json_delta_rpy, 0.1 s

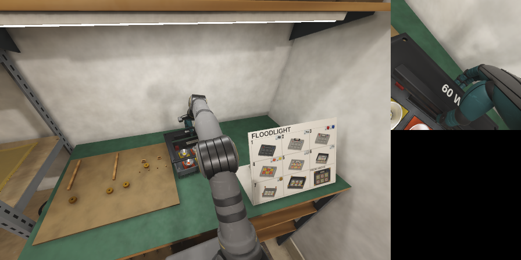R 616 -31 129, -14 0 -99, 99 3 -14, 58, tips 12 5 105, 18 75 105, 3 75 105. Base. Camera 22 132 619, 75 -24 -62, -31 -95 0

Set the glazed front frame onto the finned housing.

{"arm": {"position": {"x": 0.1, "y": -0.5, "z": -6.7}, "grip": 0.53}}
